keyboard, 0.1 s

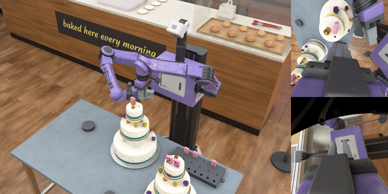R 48 1132 1472, 100 -1 9, 0 100 0, 22. L -9 1054 1347, -1 100 0, 55 0 83, 24. Base. Camera 2202, 0 62 79, 100 -1 0

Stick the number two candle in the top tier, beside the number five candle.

L> d16 f17 s4
